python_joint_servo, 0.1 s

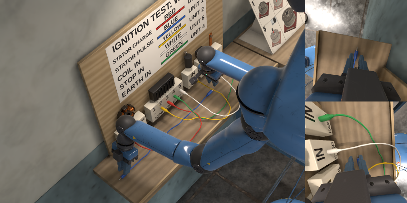R joints -12 19 82 -17 -98 99, 567 -180 926, 10 -27 -96, -99 -2 -10, 18. L joints 10 24 70 -16 -91 79, 573 366 900, 0 28 -96, 100 0 0, 18. Torso joints 780. Base. Camera -299 869 2397, 51 -41 -75, -73 -67 -12
right.servo_j([-0.205, 0.338, 1.427, -0.297, -1.711, 1.725])
right.gripper.move(0.018)
left.servo_j([0.176, 0.418, 1.226, -0.280, -1.593, 1.379])
left.gripper.move(0.018)
torso.move(0.780)
base.move(0.000, 0.000, 0.000)

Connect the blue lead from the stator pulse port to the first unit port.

right.servo_j([-0.219, 0.336, 1.346, -0.294, -1.632, 1.763])
left.servo_j([0.176, 0.418, 1.202, -0.279, -1.567, 1.386])
